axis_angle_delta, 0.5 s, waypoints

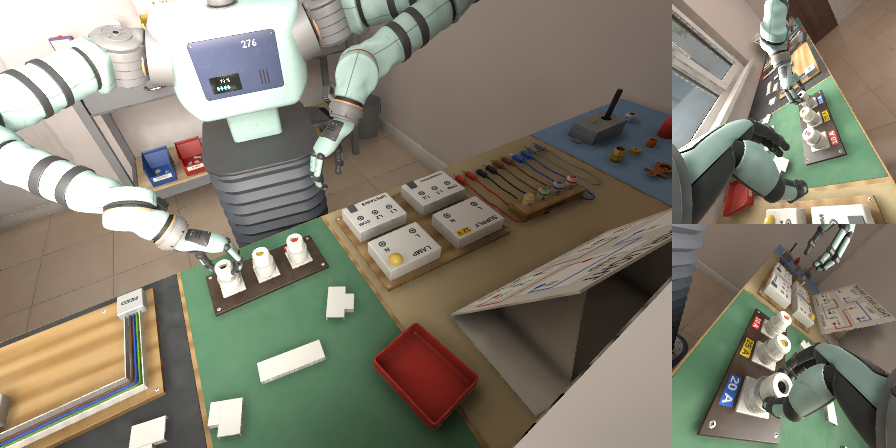R 448 -126 67, 1 -1 -100, 22 97 -1, 28, tips 14 19 104, 18 60 105, 3 60 106. L 381 124 174, 1 -1 -100, -61 79 -1, 43, tips 12 -12 104, 18 -68 105, 4 -68 105. Base. Camera 946 19 584, -71 13 -69, 27 96 -9

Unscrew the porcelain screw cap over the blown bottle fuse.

right position: 0.0 -0.2 0.1; rotation: 0.00 0.01 1.00 58.8; gripper: 1.4; thumb: 0.0 1.9 -0.5; index: -0.1 -1.5 -0.4; middle: 0.1 -0.9 -0.2
left position: 0.0 -0.2 0.0; rotation: 0.89 0.45 -0.11 0.1; gripper: 4.3; thumb: 0.0 0.0 0.0; index: 0.0 0.0 0.0; middle: 0.0 0.0 0.0
base: 0.0 0.0 0.0
